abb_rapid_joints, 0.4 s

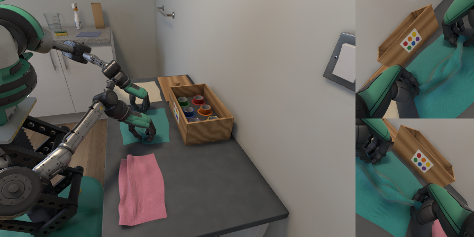R joints 40 42 -51 121 22 -78 50, 476 -101 793, 1 -1 -100, 99 16 1, 7, tips 17 40 120, 21 59 123, 4 65 124, -13 65 122, -28 67 109. L joints 57 46 -68 118 30 -71 55, 489 85 795, 1 0 -100, -97 24 -1, 0, tips 16 -41 122, 20 -55 125, 5 -54 124, -13 -50 122, -28 -52 109. Torso joints 210. Base. Camera 452 -742 1312, 21 80 -56, 97 -24 2
T_ROB_R: MoveAbsJ [40.0,42.3,-51.4,121.4,21.9,-78.3,50.2], vmax, fine, tool0;
T_ROB_R: g_MoveTo 7.4;
T_ROB_R: Set_thumb [16.5,39.7,119.7];
T_ROB_R: Set_index [20.9,59.0,122.5];
T_ROB_R: Set_middle [3.9,65.1,123.7];
T_ROB_R: Set_ring [-12.7,65.1,121.8];
T_ROB_R: Set_little [-27.8,66.9,109.2];
T_ROB_L: MoveAbsJ [57.0,46.0,-68.2,118.0,29.7,-70.9,55.5], vmax, fine, tool0;
T_ROB_L: g_MoveTo 0.0;
T_ROB_L: Set_thumb [16.0,-41.0,122.1];
T_ROB_L: Set_index [20.2,-55.2,125.2];
T_ROB_L: Set_middle [4.6,-54.1,124.2];
T_ROB_L: Set_ring [-12.5,-49.9,122.1];
T_ROB_L: Set_little [-27.8,-51.9,109.4];
Set_torso [210.1];
Set_base [0.0,0.0,0.0];

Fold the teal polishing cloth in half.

T_ROB_R: MoveAbsJ [39.9,42.4,-51.4,121.5,21.9,-78.2,50.3], vmax, fine, tool0;
T_ROB_R: g_MoveTo 8.7;
T_ROB_R: Set_thumb [16.0,37.9,121.8];
T_ROB_R: Set_index [20.9,59.8,123.9];
T_ROB_R: Set_middle [3.9,64.1,123.9];
T_ROB_R: Set_ring [-12.7,61.6,121.7];
T_ROB_R: Set_little [-27.7,63.3,109.2];
T_ROB_L: MoveAbsJ [57.0,46.0,-68.2,117.8,29.6,-70.8,55.5], vmax, fine, tool0;
T_ROB_L: g_MoveTo 0.6;
T_ROB_L: Set_thumb [17.2,-55.8,115.8];
T_ROB_L: Set_index [19.9,-42.9,120.3];
T_ROB_L: Set_middle [4.8,-49.6,122.2];
T_ROB_L: Set_ring [-12.5,-50.3,122.1];
T_ROB_L: Set_little [-27.7,-51.9,109.4];
Set_base [0.1,0.0,0.0];
